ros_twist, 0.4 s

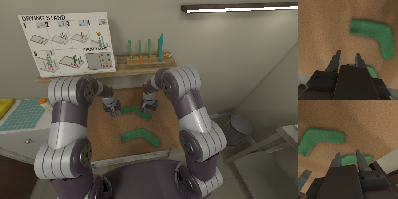R 445 -78 919, -1 0 -100, -52 -86 0, 47. L 484 145 898, 6 -1 -100, 8 -100 1, 47. Base. Camera 20 -11 1539, 65 -10 -75, -15 -99 0

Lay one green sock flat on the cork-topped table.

right_twist: {linear: {x: 0.112, y: 0.047, z: -0.095}, angular: {x: 0.00, y: -0.01, z: -0.51}}
right_gripper: {position: 0.036}
left_twist: {linear: {x: 0.171, y: -0.028, z: -0.046}, angular: {x: -0.01, y: -0.03, z: 0.08}}
left_gripper: {position: 0.036}
cmd_vel: {linear: {x: 0.000, y: 0.000}, angular: {z: 0.000}}
